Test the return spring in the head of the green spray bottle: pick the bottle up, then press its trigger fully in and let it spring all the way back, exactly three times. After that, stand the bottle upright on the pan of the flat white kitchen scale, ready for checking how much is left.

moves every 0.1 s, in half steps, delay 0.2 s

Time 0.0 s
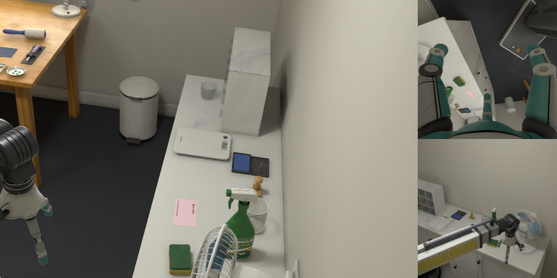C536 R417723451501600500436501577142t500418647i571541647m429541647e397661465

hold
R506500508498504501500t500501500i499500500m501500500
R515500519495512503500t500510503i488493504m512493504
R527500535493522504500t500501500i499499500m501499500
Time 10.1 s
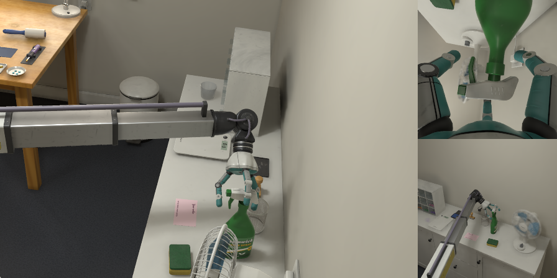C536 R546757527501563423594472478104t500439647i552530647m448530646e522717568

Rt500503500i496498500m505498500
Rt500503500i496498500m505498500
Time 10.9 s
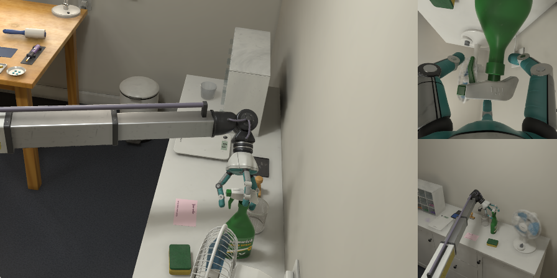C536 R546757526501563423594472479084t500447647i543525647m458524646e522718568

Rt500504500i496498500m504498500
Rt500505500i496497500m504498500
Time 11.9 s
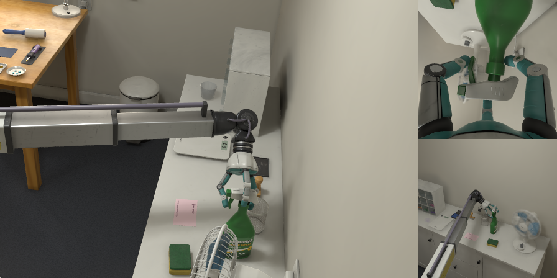C536 R546757526501563423594472479064t500458647i537522647m469518646e522718568

Rm504498500
Rm504498500
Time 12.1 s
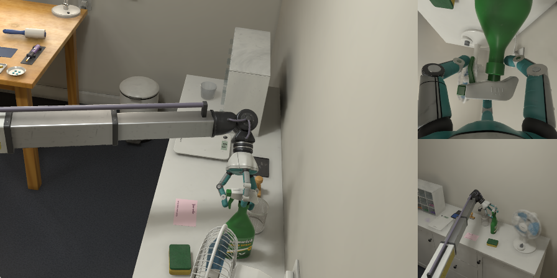C536 R546757526501563423594472479063t500456646i537521647m472516646e522718568

Rm504498500
Rm504498500
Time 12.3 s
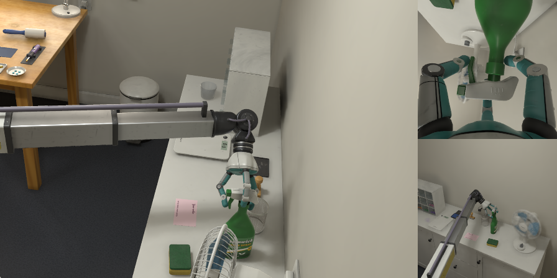C536 R546757526501563423594472479061t500456646i537521647m474515646e522718568

Rm504498500
Rm504498500
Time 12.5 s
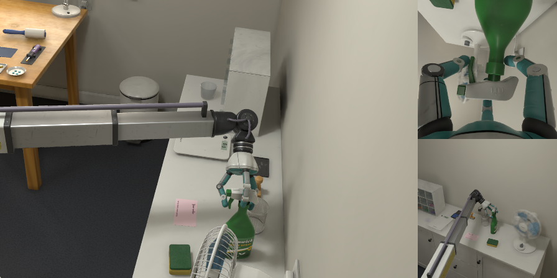C536 R546757526501563423594472479059t500456646i537521647m477514646e522718568

Rt500501500i498498499m501499499
Rt500505500i493496499m505497498
Rt500507500i491494498m507496497
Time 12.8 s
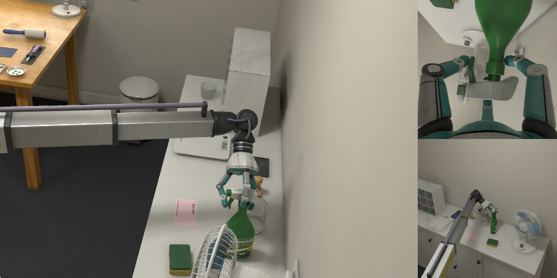C536 R546757526501563423594472479058t500456646i537521647m479513647e522717568

Rt500506499
Rt500506499i491494498m506496498
R501500498t500506499
hold
Ri492494498m505497499
R500500500
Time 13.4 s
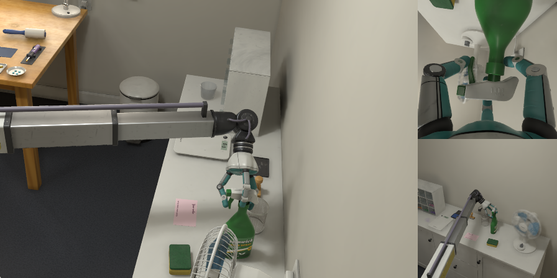C536 R546757526501564423594472478053t500458646i534521647m481511645e522717568

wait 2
R500496500
R500486500e499488502
R500470500e499472502
R498452499e499458502
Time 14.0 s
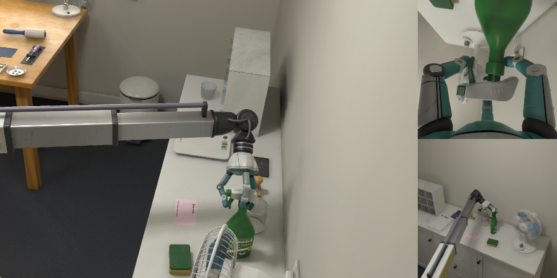C536 R546757526501564423594472478054t500458646i534520646m480511646e522718568

R496438499t500507499i490496498m501500500e499452504
R499432502e499450510
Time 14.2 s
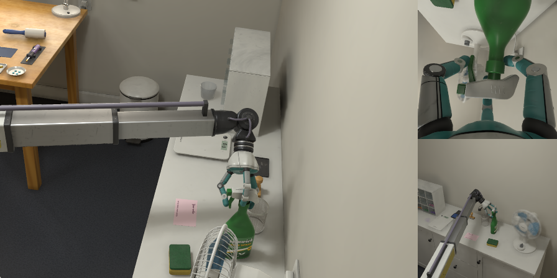C536 R546755526501564423594472479053t500457647i536519647m484510645e522715568

R499434502m499501500e502452509
R499438502e500452506
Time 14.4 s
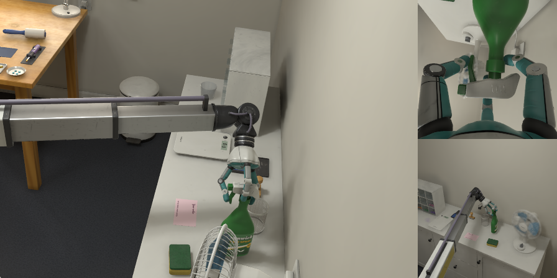C536 R546749526501563422594472479052t500457647i537519647m484509645e522710568

R498440501e499452502
R498444501e499452502
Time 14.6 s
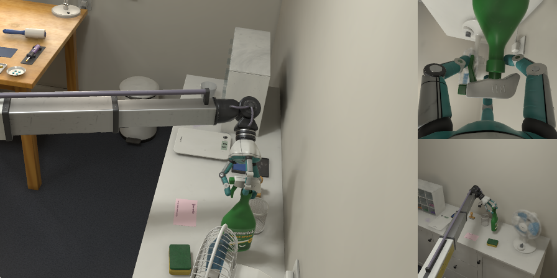C536 R546743526501561421594472479053t500458647i537519647m484510645e522705569

R498444501e499452502
R498444501m500498500e500452500
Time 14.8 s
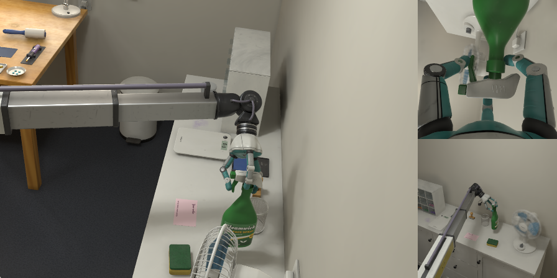C536 R546738526501561421594472479053t500458647i537519647m483511645e522700569

R500446500e500452500
R499456502e501454496
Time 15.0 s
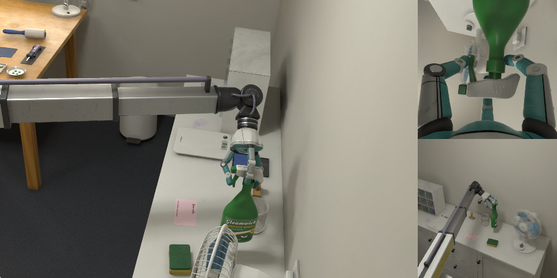C536 R546733526501561421594472479053t500458647i537519647m483511645e522695569

R500472500
hold
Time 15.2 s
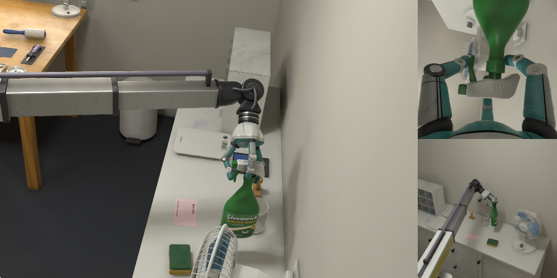C536 R546728526501562421594472479053t500458647i537519647m483510645e522690569

R498500501
Rm501500500
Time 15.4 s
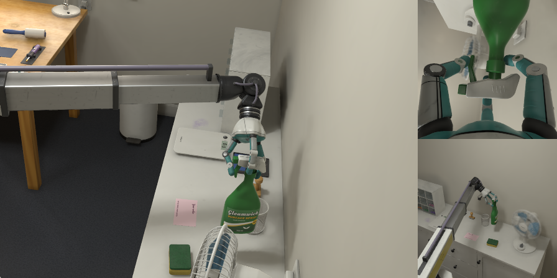C536 R546725526501563422594472479053t500458647i537520647m482510645e522686568

hold
hold
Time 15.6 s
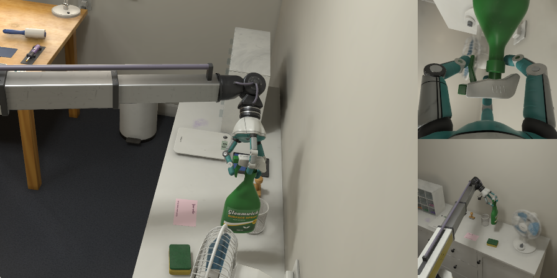C536 R546725526501563423594472479053t500458647i537520647m482510645e522686568

Rt500510498i484493496m505498498
Rt500521494i472486489m516491491
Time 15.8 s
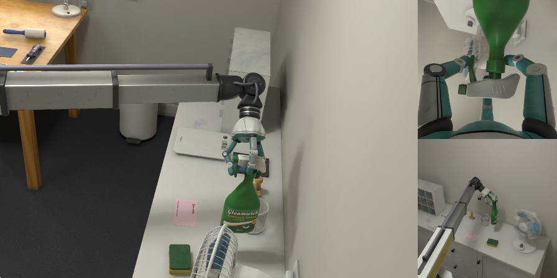C536 R546725526501563422594472479053t500458647i537519647m482510646e522686568

Rt500532488i459479479m527484481
Rt500532487i458478477m526485482
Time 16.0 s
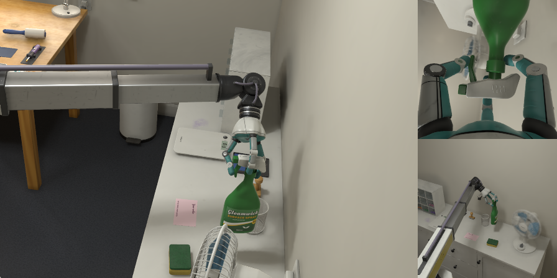C536 R546725526501563422594472479053t500458647i537519647m483510646e522686568

Rt500525489m520491487
Rt500522490m521492488
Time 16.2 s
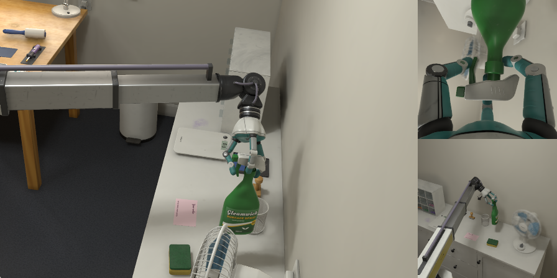C536 R546725526501563423594472479037t500467645i531516645m490505641e522686568

hold
Ri462481478m521492488
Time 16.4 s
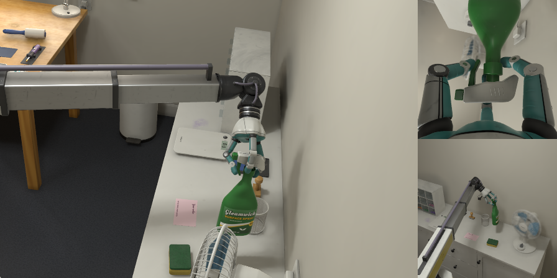C536 R546725526501563423594472479035t500469644i531516645m490504641e522686568

hold
hold
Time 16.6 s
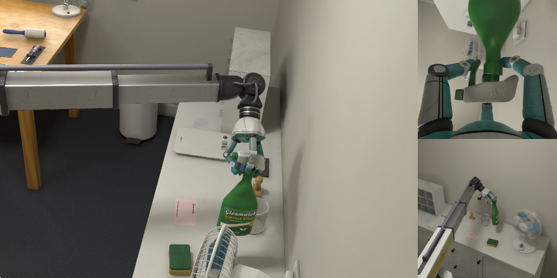C536 R546725526501563423594472479035t500469644i531516645m489504641e522686568

hold
Ri462481477m521493488
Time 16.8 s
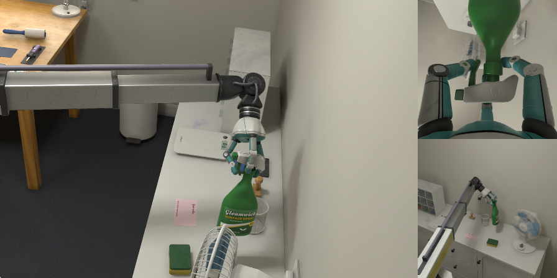C536 R546725526501563423594472479035t500469644i530516645m489505641e522686568

R498498501
hold
Ri462482477m521494489
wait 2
Rt501516494i469486484m515498494
Rt501509497i476490490m507503500
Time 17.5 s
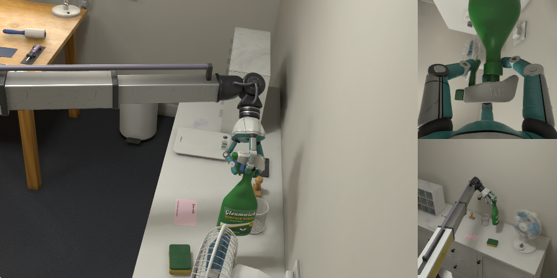C536 R546725526501563423594472479035t500469644i530516645m489505641e521686568

Rt501505498i481493493m503504501
Rt501502500i485495495m502504501
Rt501501500i488495496m500503500
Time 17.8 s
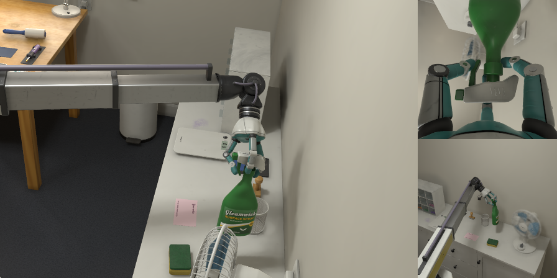C536 R546725526501563423594472479036t500469644i530517645m489506643e521686568

Rt501502500i489494497m498503501
Ri491493497m497502501
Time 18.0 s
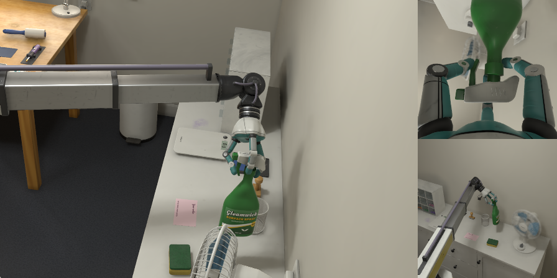C536 R546725526501563423594472479040t500466644i531519646m488507644e521686568

Rt500505499i492493498m497501501
Rt500505499i492494498
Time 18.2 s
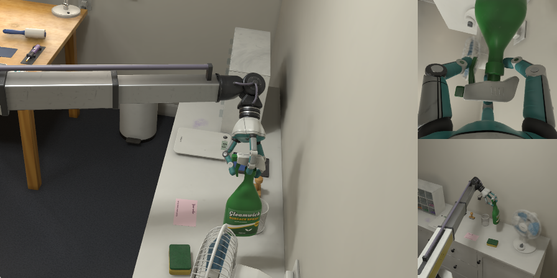C536 R546725526501563423594472479046t500461646i532521646m487510644e522686568

Ri491495498m498499500
Rt500506499i490496498
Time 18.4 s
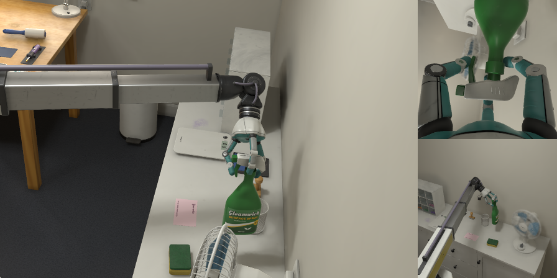C536 R546725526501563423594472479050t500459646i534520646m485511645e522686568

Rt500506499
hold
